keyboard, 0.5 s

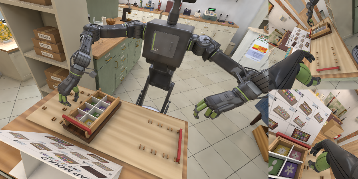R -269 499 465, 0 100 0, -62 0 -78, 22, tips 15 28 124, 24 65 126, 7 65 126, -10 40 66, -21 39 59. L 339 394 343, 0 100 0, 100 0 3, 60, tips 15 -9 125, 24 -84 125, 6 -84 126, -10 -40 66, -21 -39 59. Base. Camera 647, 6 64 77, 99 -10 0

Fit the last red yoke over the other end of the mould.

R> d1 s1 x1 L> d1 f1 s1 B -25 22 -7.6
